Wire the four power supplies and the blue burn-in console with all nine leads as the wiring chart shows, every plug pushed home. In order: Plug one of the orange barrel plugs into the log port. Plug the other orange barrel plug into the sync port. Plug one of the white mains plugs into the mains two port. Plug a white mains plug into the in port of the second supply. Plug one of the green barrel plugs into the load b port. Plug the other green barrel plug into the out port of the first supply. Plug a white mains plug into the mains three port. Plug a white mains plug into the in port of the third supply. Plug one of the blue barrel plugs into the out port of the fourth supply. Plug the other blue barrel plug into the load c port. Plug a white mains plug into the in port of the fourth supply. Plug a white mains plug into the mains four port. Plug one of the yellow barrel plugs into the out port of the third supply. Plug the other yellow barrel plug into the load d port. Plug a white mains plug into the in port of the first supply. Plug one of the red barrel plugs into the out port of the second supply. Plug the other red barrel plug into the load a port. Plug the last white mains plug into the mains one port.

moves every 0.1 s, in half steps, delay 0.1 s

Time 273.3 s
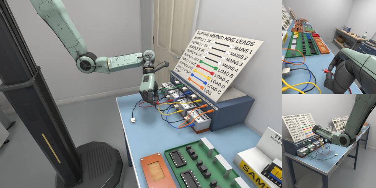C532 R517609402528594480458493409000t522543628i525566631m508554576r487551567e425561433

R529480599497468503500
R531480597497470503500
R531482597497470503500t503521488i504480487r500501500
R530482596496468501500i504480486
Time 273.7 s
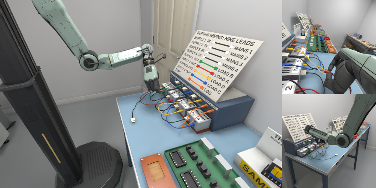C532 R524605424530594483481489402000t522543628i525566631m508554576r487551567e426560440

R531482597496468501500t504522486i505479485
R532486596497468503500t503521488i504480487
R540496590496468501500t503521487i504480486
R549508582497468500500t504522486i505479485
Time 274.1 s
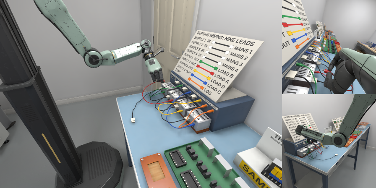C532 R531601446532594487506485401000t522543628i525566631m508554576r487552567e429558447

R556522565497472500500
R553532547498478501500
R544534530500486500500
R533530517
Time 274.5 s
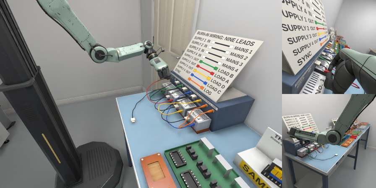C532 R542605461533594491526481405000t522543628i525566631m508554576r487552567e436553453

R516516507
R504504499502498499500
Rt503521488i504480487
R499500496502500499500t503517491i504484490m500500499r500501499
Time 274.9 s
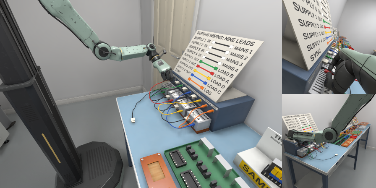C532 R547609464534594492529481406000t522543628i525566631m508554576r487552567e440551455

Rt502513493i503487492m500501498r499501498
Rt502510495i502490494r500500499
Rm500500501
R501500502500502500500r500500501
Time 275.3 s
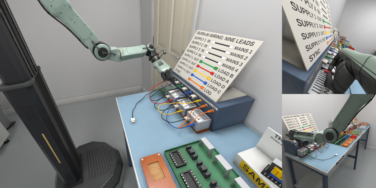C532 R547609463534594492529482406000t522543628i525566631m508555574r486552566e439551455

R506502500501504502500
R511502501501506502500
R511504501501506502500
R511504501500506500500
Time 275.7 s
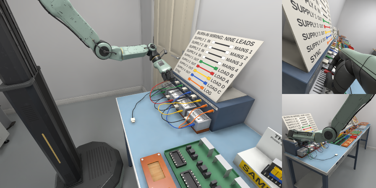C532 R548610463533594492526482405000t522542629i525566631m508554575r486552567e442549456

R510502502
R510498502
R507498502
R507500502
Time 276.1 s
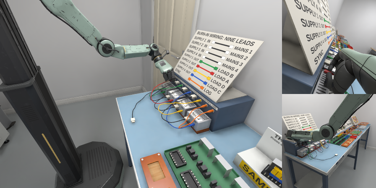C532 R550610464533594491524482404000t522542629i525566631m508554575r486552567e446546458

R507500505
R505500503t502511494
R506500500t502513493i503487493r500499501
R504500502t502516492i503485491
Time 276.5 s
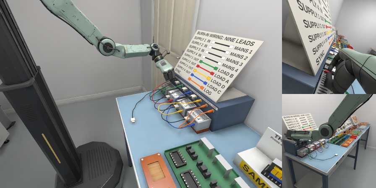C532 R551610464533594491524482404000t522543628i525566631m508554575r486552567e447545458

R505500503t503518490i502483489
Rt504520488i500480486
Rt505522486i503478484
hold
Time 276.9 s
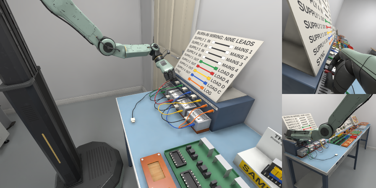C532 R552610464533594491524482404000t521543628i525566631m508554575r486551568e447545459

R503500497501500502500t505522487
R504500499
R508500503500502500500
R512500505500504500500
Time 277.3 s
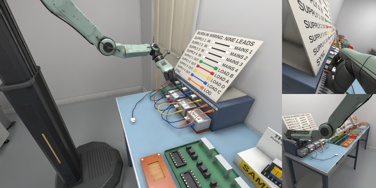C532 R551610464533594491524483404000t521543628i525566631m508554575r486551568e447545458

R516498507500504500500
R519498507500504500500
R519498507
R519498507500502500500
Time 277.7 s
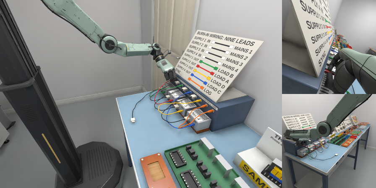C532 R552610465532594490521482404000t520543628i525566631m508554575r486551568e451542460

R516498507
R514500507
R508500503502498499500
R507500502
